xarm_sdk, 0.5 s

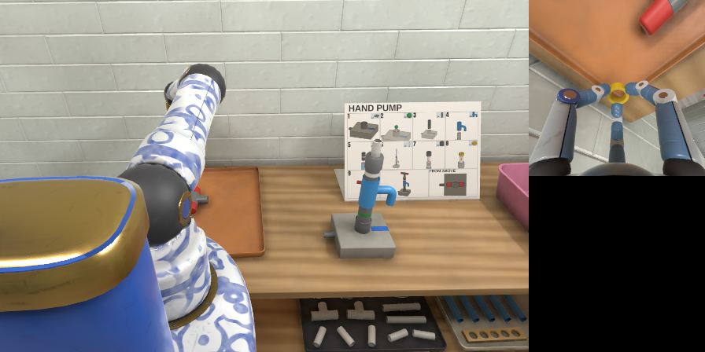R 702 75 826, 10 1 -99, -24 97 -1, 25, tips 0 -19 145, 19 11 146, -18 11 146. Base. Camera -340 -145 1442, 84 -3 -54, -4 -100 -1
arm.set_servo_cartesian([701.8, 74.5, 826.1, -179.3, 5.9, -166.3])
arm.set_gripper_position(150)
arm.move_thumb(0.0, -19.0, 145.5)
arm.move_index(18.6, 11.2, 145.7)
arm.move_middle(-17.9, 10.6, 145.6)
base.move(0.0, 0.0, 0.0)

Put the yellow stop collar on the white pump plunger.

arm.set_servo_cartesian([648.5, -5.4, 934.5, -177.8, 22.9, -174.9])
arm.set_gripper_position(62)
arm.move_thumb(0.0, 7.7, 129.3)
arm.move_index(-15.7, -8.6, 119.4)
arm.move_middle(16.0, -9.3, 119.5)
base.move(-0.1, 0.0, 0.0)
